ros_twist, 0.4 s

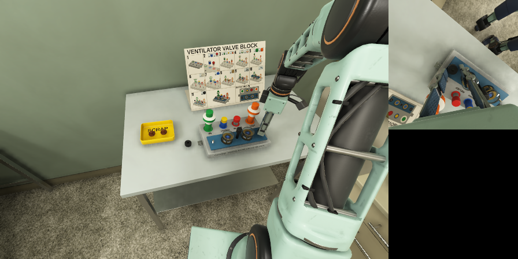R 503 -81 86, 0 0 -100, -95 32 0, 37. Base. Camera -2 145 610, 65 8 -75, 13 -99 0

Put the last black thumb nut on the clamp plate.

twist: {linear: {x: -0.039, y: 0.075, z: 0.108}, angular: {x: 0.00, y: 0.01, z: 1.66}}
gripper: {position: 0.037}
cmd_vel: {linear: {x: 0.000, y: 0.000}, angular: {z: 0.000}}
